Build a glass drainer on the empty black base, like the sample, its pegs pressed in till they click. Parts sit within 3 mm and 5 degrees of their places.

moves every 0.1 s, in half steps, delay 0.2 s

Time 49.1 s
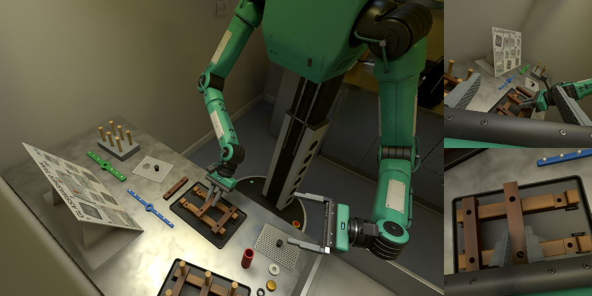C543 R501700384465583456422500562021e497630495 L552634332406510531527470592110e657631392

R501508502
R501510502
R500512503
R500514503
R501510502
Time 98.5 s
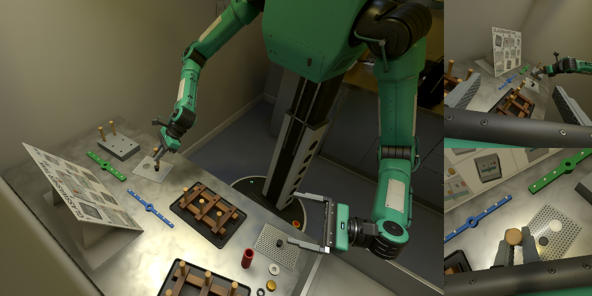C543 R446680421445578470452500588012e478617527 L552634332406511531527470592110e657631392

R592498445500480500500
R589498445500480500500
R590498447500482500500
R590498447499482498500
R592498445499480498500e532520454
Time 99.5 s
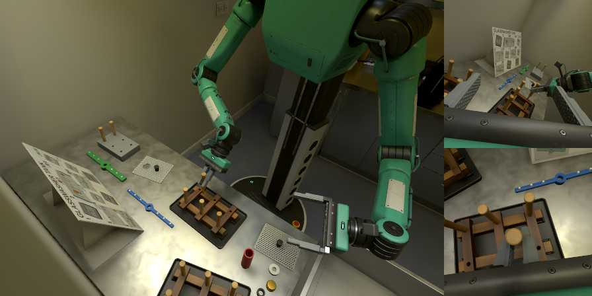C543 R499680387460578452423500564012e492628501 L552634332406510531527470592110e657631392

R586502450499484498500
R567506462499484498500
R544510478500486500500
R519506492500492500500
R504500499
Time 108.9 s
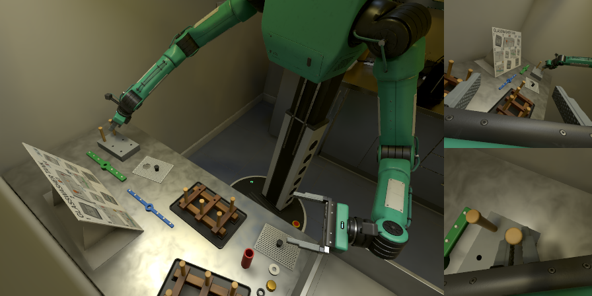C543 R374688485437578500501500600012e467602542 L552634332406511531527470592110e657631392

R548458464500486500500
R573476445500482500500
R583488437500482500500
R587496436500482500500
R588498433498482501500
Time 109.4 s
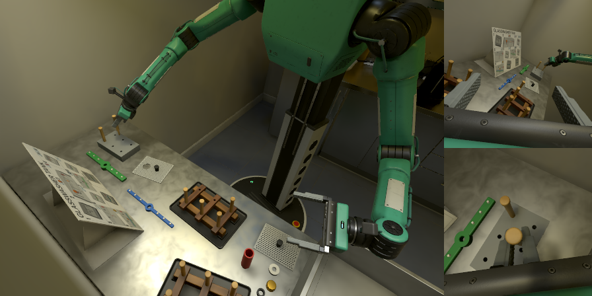C543 R388680475438578493489500599012e468599549 L552634333406511531527470592110e657631392

R588498433498480501500
R588498433500480500500e515522490
R589498432500480500500
R590500434500480500500
R589498435500480500500
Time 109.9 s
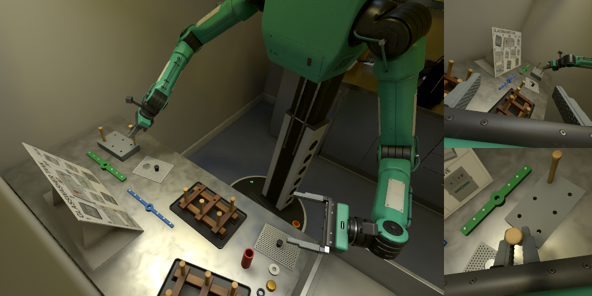C543 R412680456440578481471500596012e472604548 L552634332406511531527470592110e657631392

R588498433500480500500
R589500435500480500500
R589500435500480500500
R589498435500480500500
R589498435499478498500
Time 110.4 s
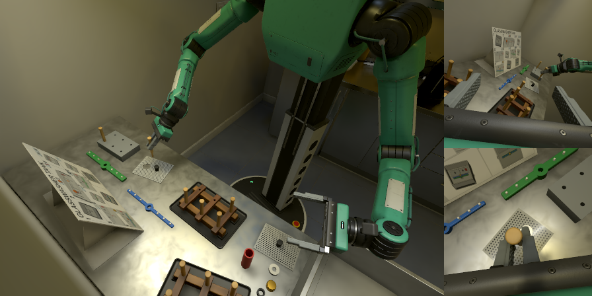C543 R437681437444578470453500588012e475610541 L552634332406511531527470592110e657631392

R590498434499478498500
R590498437500480500500
R589498435500480500500
R589498435500480500500
R590498437500480500500
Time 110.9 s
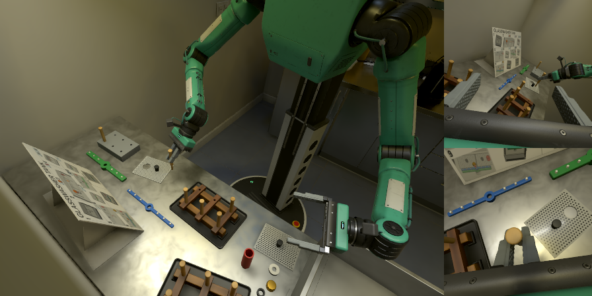C543 R461681419452578460436500577012e478617530 L552634332406511531527470592110e657631392

R589498435500480500500e525528447
R589498435500480500500
R590500437500480500500
R589498438497482500500
R589500438499484498500
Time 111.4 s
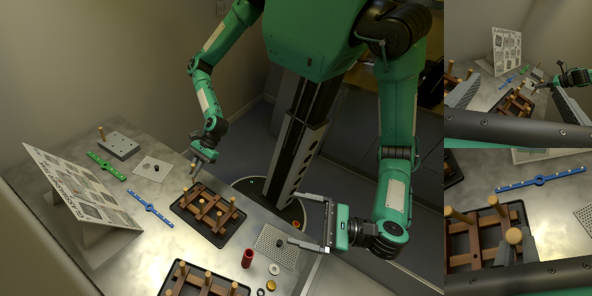C543 R489681398461578451422500562012e485624515 L552634332406511531527470592110e657631392

R576506448500484500500
R556510464500482500500
R532510480499486498500
hold
hold
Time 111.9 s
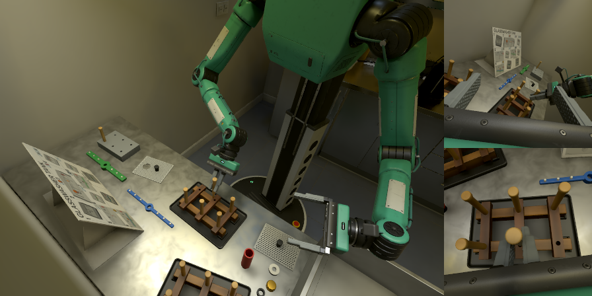C543 R504683387468578446414500551012e490627503 L552634332406510531527470592110e657631392

hold
hold
R501498502
hold
R501498504
hold
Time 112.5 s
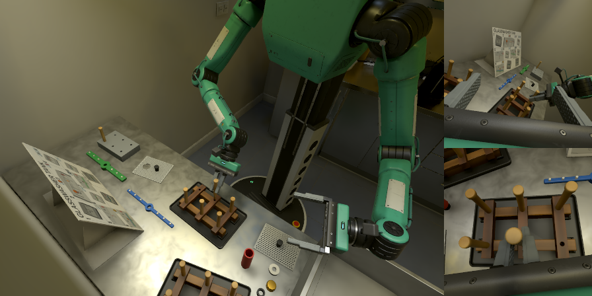C543 R504683387469578446414501551012e490627503 L552634332406510531527470592110e657631392

hold
hold
R499500506
R499502508
R501506507
R501508504
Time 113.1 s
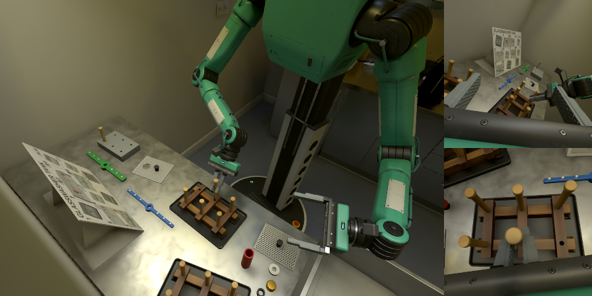C543 R504683388469578446414501551012e490627504 L552634332406510531527470592110e657631392

R502510503
R501510502
R500512503
R500512503
R501508504
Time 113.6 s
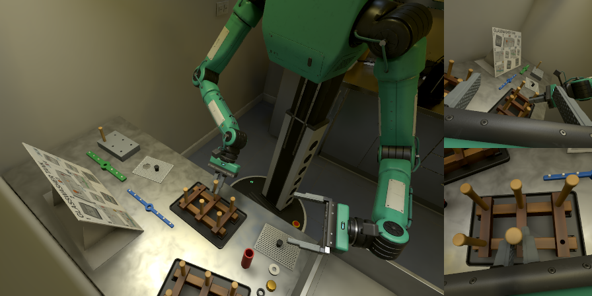C543 R504687388469578446414501551012e491627504 L552634332406510531527470592110e657631392

R501502504501500502500
hold
R500498503
R500500503
R501510504
R501522504
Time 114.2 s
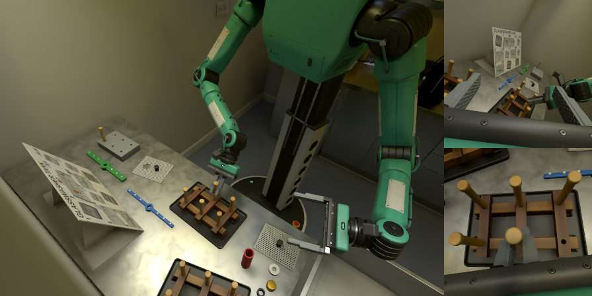C543 R504688388468578446414500551012e491627503 L552634332406510531527470592110e657631392

R501528504
R500530503
R500532503
R500532503
R499526506
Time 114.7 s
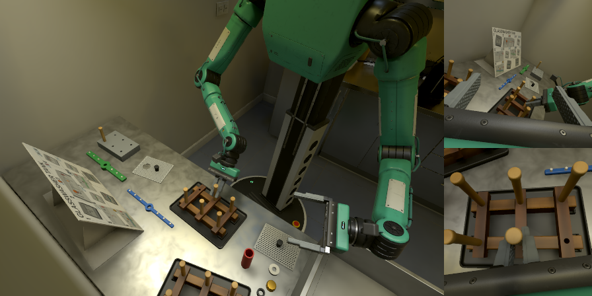C543 R504694388468577445414500551012e493628503 L552634332406510531527470592110e656631392

R499524506
R499516506
R499508506
R499506506
hold
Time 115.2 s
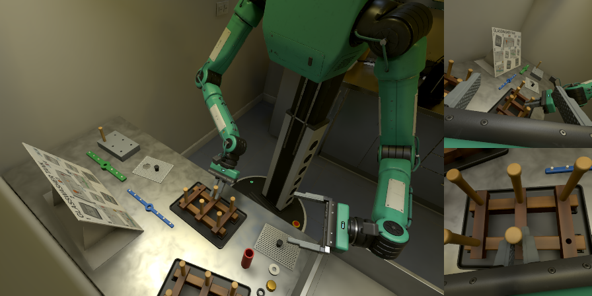C543 R504694388468577445414500551012e493629503 L552634332406510531527470592110e656631392

hold
R499506506502500499524
hold
hold
hold
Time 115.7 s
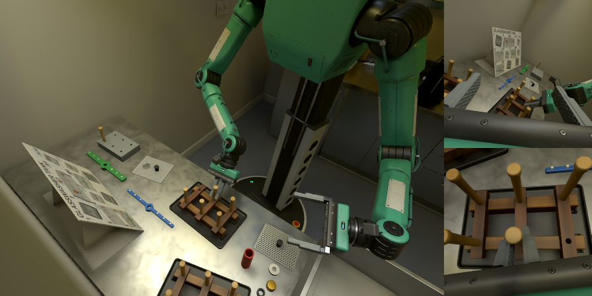C543 R504695388468578446414500551033e493629503 L552634332406510531527470592110e657631392

R501482502
R501454502
R500428503
R500412503e480488503
R483420514500506500500
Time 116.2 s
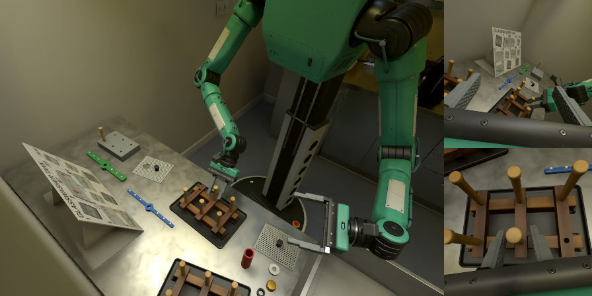C543 R504686388468578446414500551036e490627504 L552634332406510531527470592110e657631392

R450448534500514500500
R424474549500518500500
R413490558500518500500
R409498559498516501500
R409500559498518501500
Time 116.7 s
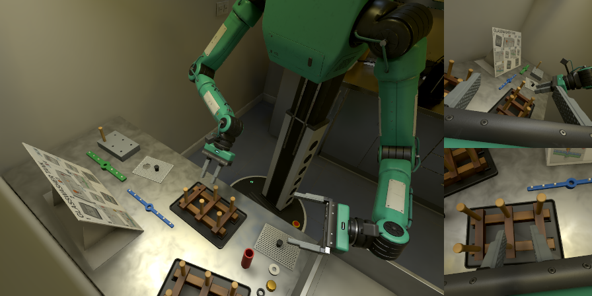C543 R492673396463578450420500559036e483623513 L552634332406510531527470592110e657631392

R412500559500520500500
R412498559500520500500
R410498561500518500500
R410500561500518500500
R409500559500520500500e489480541
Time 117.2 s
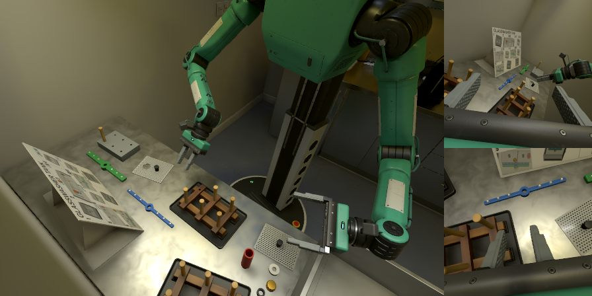C543 R464673413454578457432500574036e476616527 L552634332406510531527470592110e657631392

R410498561500520500500
R412498559500520500500
R412498559500520500500
R410498561500520500500
R410498561500520503500
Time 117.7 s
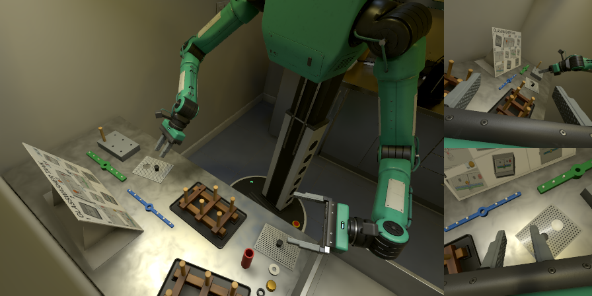C543 R442673428448578466446501584036e473609538 L552634332406511531527470592110e657631392

R412498559500520503500
R413500561500518500500
R413498561500520500500
R413498561500520500500
R412498559500520500500
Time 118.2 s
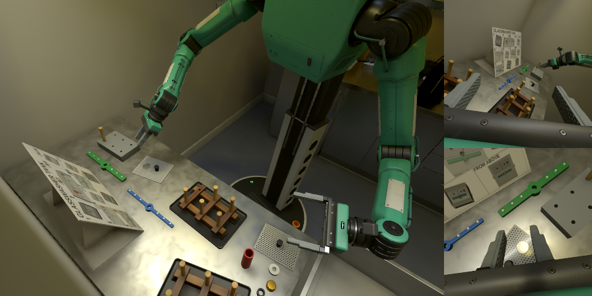C543 R414673446441578477464501593036e469603544 L552634332406511531527470592110e657631392

R412498559500520500500
R415498560500518500500
R413498561501518502500
R412500559501518502500
R416510558500518500500
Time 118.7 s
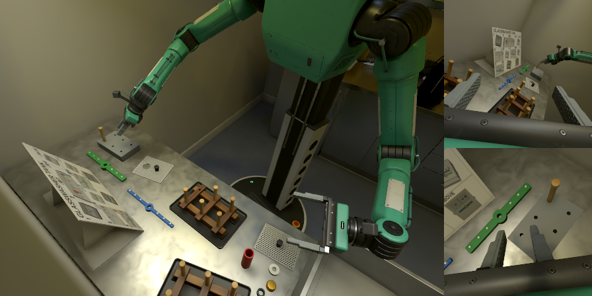C543 R392673461439578487480501598036e466599545 L552634332406511531527470592110e657631392

R432528549500520500500
R457556529500522500500
R473568511501518502500
R474564503
R472552499
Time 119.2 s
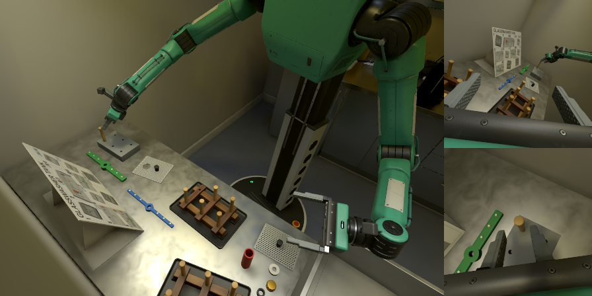C543 R372685474437578500501500600036e465602534 L552634333406511531527470592110e657631392

R473544498
R482528499
R494512499
hold
hold
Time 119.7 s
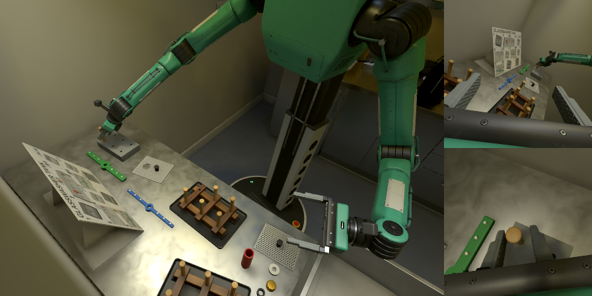C543 R366695473437578501501500600036e465605521 L552634332406511531527470592110e657631392

hold
hold
R501498502500500500464
hold
hold
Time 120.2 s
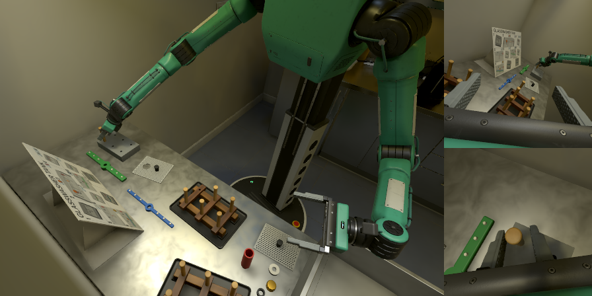C543 R366695473437578501501500600024e465605521 L552634332406511531527470592110e657631392

hold
R503494500
R503478500
R501462502
R502446503
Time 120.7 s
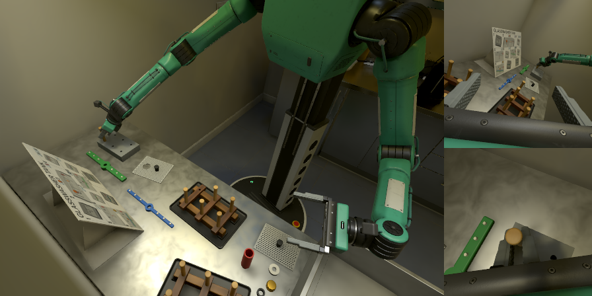C543 R366694473437578501501500600012e465605522 L552634332406511531527470592110e657631392

R509440498500498500500
R532452482500490500500
R560468463499480498500
R580482452500480500500
R589492448498482501500
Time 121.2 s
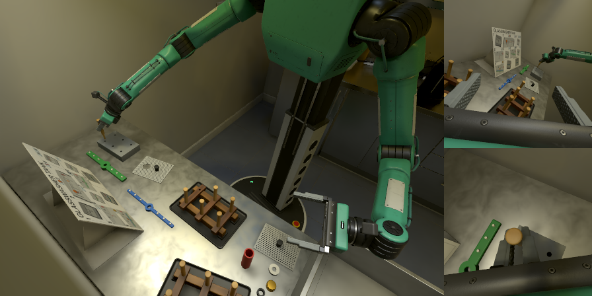C543 R370682470437578497496500600012e464601535 L552634333406511531527470592110e657631392

R593498447500480500500
R592498448500480500500
R590498447500478500500
R592500445500478500500e517518505
R590498447500478500500
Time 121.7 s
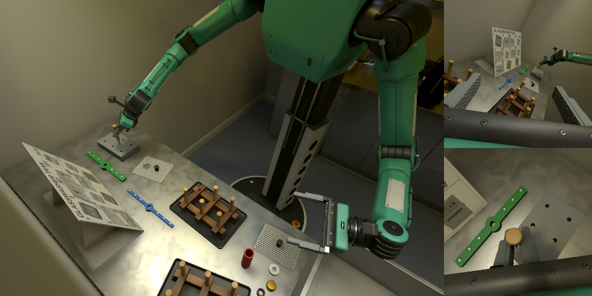C543 R395680456438577485477500597012e468603541 L552634332406511531527470592110e657631392

R592498445500478500500
R590498447498478501500
R592500448499478498500
R592498445499478498500
R592498445500478500500
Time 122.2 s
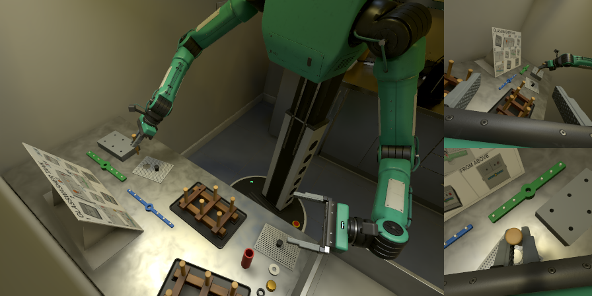C543 R422680439444577471455500589012e472607541 L552634332406511531527470592110e657631392

R592498448500478500500
R593498447500478500500
R593498447500478500500
R593500447500478500500
R592498448500478500500
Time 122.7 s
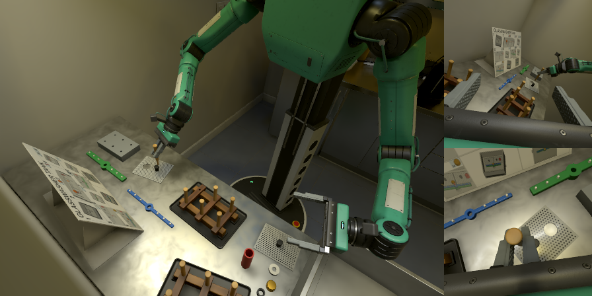C543 R445680425450578461439500579012e475613535 L552634332406511531527470592110e657631392

R592498448499478498500e520524467
R592498448499478498500
R593500450500480500500
R593500450500480500500
R587502452498482501500
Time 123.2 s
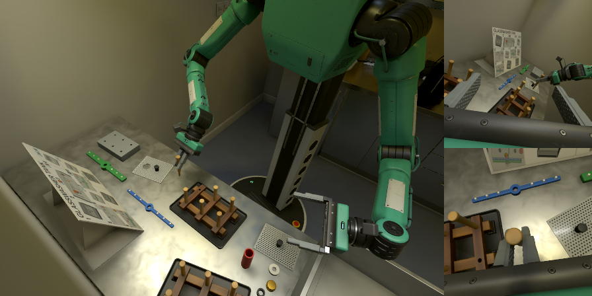C543 R473680409460578451422500563012e480619525 L552634332406511531527470592110e657631392

R564508465499482498500
R540510479499484498500
R517506492500490500500
R506502501
hold
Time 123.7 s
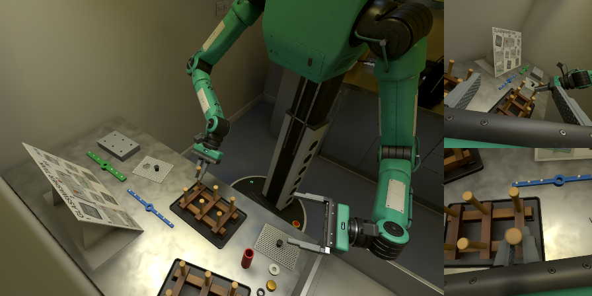C543 R488682400468577446414500551012e482622518 L552634332406510531527470592110e657631392

hold
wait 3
R498498504
hold
hold
hold
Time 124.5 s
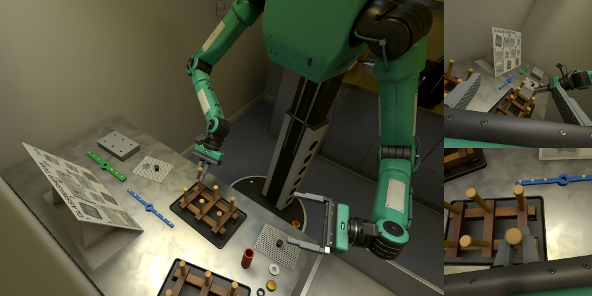C543 R488682400468578446414500551012e482622518 L552634332406510531527470592110e657631392

R501500502
R501504502
R501510502
R501512502
R500512503
R500512503
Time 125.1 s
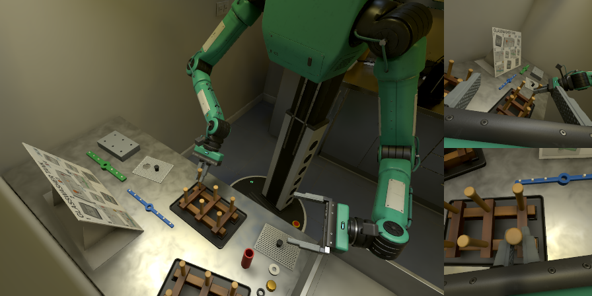C543 R488684400468578446414500551012e483622517 L552634332406510531527470592110e657631392

R501512502
R501510502
hold
hold
hold
